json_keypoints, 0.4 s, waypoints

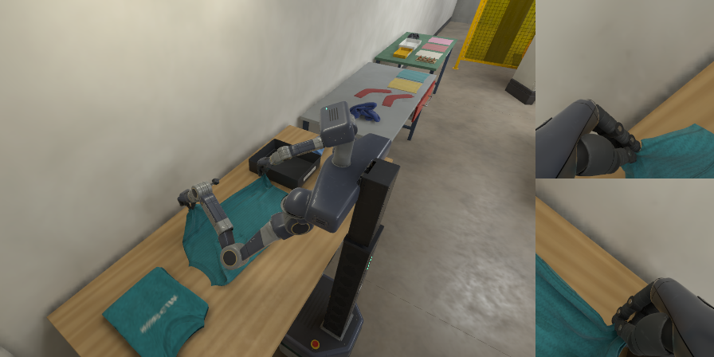R 552 -218 890, 11 0 -99, 99 1 11, 0, tips 20 52 121, 25 59 128, 5 39 118, -10 43 56, -22 41 51. L 635 250 967, 11 -1 -99, -99 9 -11, 0, tips 15 -43 125, 27 -50 126, 6 -51 126, -11 -43 56, -22 -42 51. Base. Camera -246 869 1987, 44 -63 -64, -82 -57 0
{"right": {"points": [539.1, -218.0, 1008.9, 542.4, -218.1, 888.6, 562.3, -218.0, 890.8], "thumb": [19.5, 51.9, 120.8], "index": [24.9, 58.8, 127.6], "middle": [5.0, 38.6, 118.3], "ring": [-10.4, 42.7, 56.2], "little": [-21.8, 41.4, 51.3]}, "left": {"points": [622.0, 251.4, 1086.2, 625.3, 251.2, 965.8, 645.1, 249.4, 968.0], "thumb": [15.4, -42.9, 125.3], "index": [26.5, -50.0, 125.7], "middle": [6.1, -51.0, 126.1], "ring": [-10.6, -42.8, 55.7], "little": [-22.1, -41.7, 51.0]}, "base": [0.0, 0.0, 0.000]}

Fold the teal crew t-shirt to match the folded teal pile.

{"right": {"points": [507.4, -217.0, 1015.4, 515.0, -216.5, 895.2, 534.7, -216.4, 898.1], "thumb": [20.6, 79.5, 103.0], "index": [18.2, 31.4, 115.4], "middle": [5.1, 35.5, 115.9], "ring": [-10.6, 42.9, 55.9], "little": [-21.4, 41.3, 51.3]}, "left": {"points": [566.6, 257.9, 1104.5, 571.2, 257.1, 984.2, 590.9, 254.8, 986.6], "thumb": [20.9, -85.9, 101.4], "index": [15.9, -28.5, 114.8], "middle": [3.8, -29.7, 112.9], "ring": [-10.8, -43.1, 55.3], "little": [-21.7, -41.6, 51.1]}, "base": [0.0, -0.1, 0.000]}
